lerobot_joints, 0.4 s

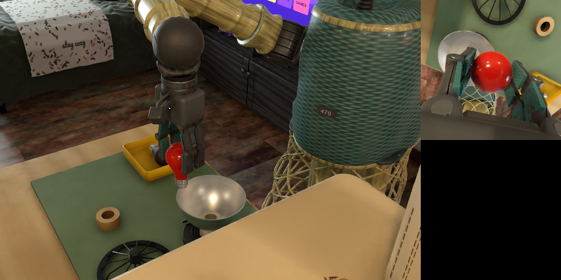R joints 125 29 68 92 -60 -86 -115, 759 -63 222, 0 0 -100, -15 -99 0, 57. Torso joints 423. Camera 1309 425 731, -67 -51 -54, -61 79 1
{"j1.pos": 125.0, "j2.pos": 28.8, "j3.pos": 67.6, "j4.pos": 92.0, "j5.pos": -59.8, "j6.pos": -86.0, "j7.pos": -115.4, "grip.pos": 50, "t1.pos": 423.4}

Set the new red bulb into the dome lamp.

{"j1.pos": 121.8, "j2.pos": 26.3, "j3.pos": 70.6, "j4.pos": 95.7, "j5.pos": -62.1, "j6.pos": -84.1, "j7.pos": -127.4, "grip.pos": 48, "t1.pos": 423.3}
